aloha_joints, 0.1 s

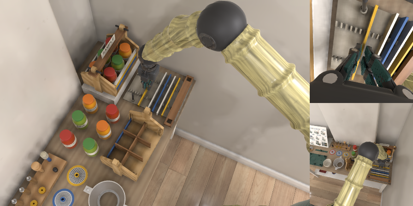R joints 115 10 -12 87 13 -28 62, 786 -425 834, 0 0 -100, -100 -5 0, 11. Torso joints 741. Camera 497 171 2003, 17 -40 -90, -89 -46 4
[2.003, 0.173, -0.203, 1.514, 0.228, -0.496, 1.077, 0.10, 0.741]

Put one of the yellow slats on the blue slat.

[1.988, 0.176, -0.200, 1.504, 0.230, -0.492, 1.076, 0.10, 0.741]
